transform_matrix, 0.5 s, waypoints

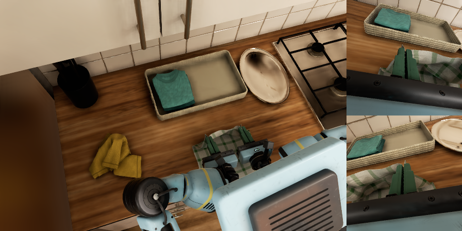R 532 -81 1012, 96 -2 -28, -1 -100 1, 2. L 530 51 1013, 96 0 -28, 0 -100 0, 2. Base. Camera 253 279 1944, 40 -13 -91, -29 -96 1
right matrix: 0.285 -0.015 0.958 0.532 0.003 -1.000 -0.016 -0.081 0.959 0.007 -0.285 1.012; gripper: 0.002
left matrix: 0.277 0.002 0.961 0.530 -0.002 -1.000 0.003 0.051 0.961 -0.003 -0.277 1.013; gripper: 0.002
base: 0.000 0.000 0.000

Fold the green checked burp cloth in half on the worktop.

right matrix: 0.287 -0.016 0.958 0.492 0.004 -1.000 -0.018 -0.080 0.958 0.009 -0.287 0.984; gripper: 0.001
left matrix: 0.279 0.004 0.960 0.490 -0.002 -1.000 0.005 0.051 0.960 -0.003 -0.279 0.985; gripper: 0.000
